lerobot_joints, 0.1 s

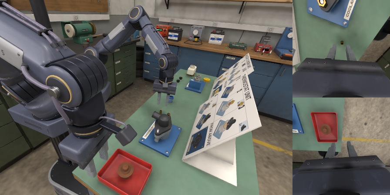R joints 15 23 7 88 -25 68 1, 478 -336 171, 0 0 -100, 0 -100 0, 36. L joints 1 46 20 86 -39 62 -47, 527 121 77, 0 0 -100, -99 -11 0, 30. Torso joints 529. Camera 642 -484 493, -28 80 -54, 93 36 6
{"right_j1.pos": 14.8, "right_j2.pos": 22.5, "right_j3.pos": 7.3, "right_j4.pos": 88.5, "right_j5.pos": -24.5, "right_j6.pos": 68.0, "right_j7.pos": 0.9, "right_grip.pos": 33, "left_j1.pos": 1.0, "left_j2.pos": 46.1, "left_j3.pos": 20.3, "left_j4.pos": 85.8, "left_j5.pos": -39.3, "left_j6.pos": 61.6, "left_j7.pos": -47.2, "left_grip.pos": 28, "t1.pos": 529.2}

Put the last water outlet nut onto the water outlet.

{"right_j1.pos": 14.8, "right_j2.pos": 22.6, "right_j3.pos": 7.3, "right_j4.pos": 88.5, "right_j5.pos": -24.6, "right_j6.pos": 67.9, "right_j7.pos": 0.9, "right_grip.pos": 33, "left_j1.pos": 0.9, "left_j2.pos": 45.4, "left_j3.pos": 17.9, "left_j4.pos": 87.7, "left_j5.pos": -38.2, "left_j6.pos": 59.3, "left_j7.pos": -38.9, "left_grip.pos": 28, "t1.pos": 529.2}
